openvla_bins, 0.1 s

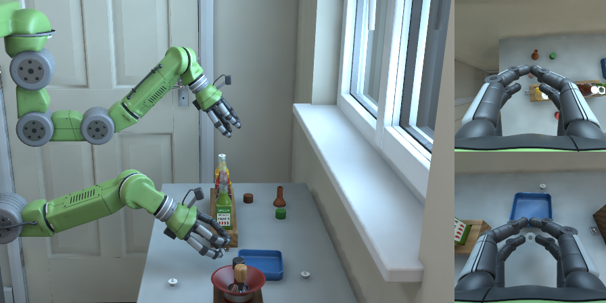R -12 224 1368, 81 55 21, 3 32 -95, 0, tips 18 -10 144, 18 5 142, -18 16 145, -18 -16 146. L 16 -72 1705, 61 76 22, -6 32 -94, 0, tips 18 6 145, 18 -7 145, -18 -24 147, -18 24 147. Base. Camera 719, 1 -95 -32

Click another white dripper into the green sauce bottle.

128 123 130 128 127 128 0 128 128 128 128 128 128 128 128 128 128 128 128 128 128 128 128 128 128 0 128 128 128 128 128 128 128 128 128 128 128 128 128 128 128
